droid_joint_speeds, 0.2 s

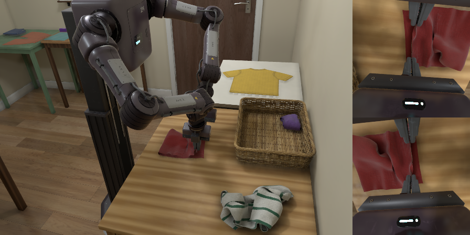R joints 51 33 -89 94 -63 -25 49, 360 -71 36, -7 16 -98, 100 5 -6, 2. L joints 74 20 -121 94 -46 -12 73, 360 28 37, -5 -17 -99, -100 -4 5, 2. Torso joints 824. Base. Camera 620 -1000 820, -29 79 -54, 95 30 -8

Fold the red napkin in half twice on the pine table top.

[-0.03, -0.03, -0.02, -0.10, 0.07, 0.01, -0.08, 0.95, -0.05, -0.03, -0.02, -0.11, 0.05, 0.02, -0.06, 0.96, 0.000, 0.000, 0.000, 0.00]
